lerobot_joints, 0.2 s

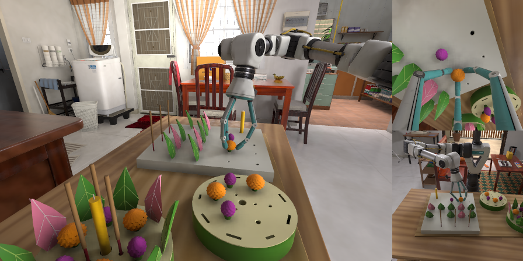R joints 124 56 -108 114 -78 72 115, 520 -136 845, 12 21 -97, -51 85 12, 33, tips 0 -22 200, 20 12 200, -21 12 200. Torso joints 188. Camera 490 442 1105, 22 -91 -35, -97 -23 0
{"j1.pos": 123.8, "j2.pos": 56.3, "j3.pos": -107.7, "j4.pos": 114.3, "j5.pos": -78.4, "j6.pos": 71.7, "j7.pos": 115.4, "grip.pos": 19, "thumb_x.pos": 0.0, "thumb_y.pos": -21.9, "thumb_z.pos": 200.2, "index_x.pos": 20.0, "index_y.pos": 11.7, "index_z.pos": 200.2, "middle_x.pos": -20.6, "middle_y.pos": 12.3, "middle_z.pos": 199.8, "t1.pos": 188.4}

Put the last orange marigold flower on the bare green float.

{"j1.pos": 125.4, "j2.pos": 56.2, "j3.pos": -106.3, "j4.pos": 113.6, "j5.pos": -76.4, "j6.pos": 73.9, "j7.pos": 115.0, "grip.pos": 9, "thumb_x.pos": 0.0, "thumb_y.pos": 2.1, "thumb_z.pos": 191.2, "index_x.pos": -10.0, "index_y.pos": -5.3, "index_z.pos": 187.2, "middle_x.pos": 8.3, "middle_y.pos": -4.7, "middle_z.pos": 187.8, "t1.pos": 188.4}
